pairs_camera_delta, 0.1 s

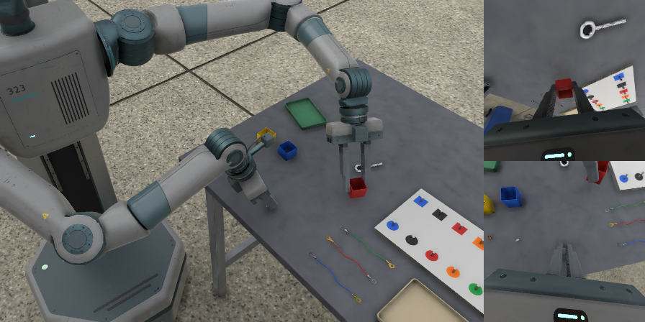R 73 103 1126, 41 50 76, 36 68 -64, 10. L 290 62 1126, 9 96 25, 98 -13 13, 39. Camera 915, 1 -69 -72

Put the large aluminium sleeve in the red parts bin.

R: position x=-2 y=-40 z=-42 rotation rx=-0.5 ry=-2.6 rz=-2.5 grip=-10 | L: position x=-54 y=-20 z=-22 rotation rx=+1.4 ry=+6.5 rz=+6.5 grip=-10
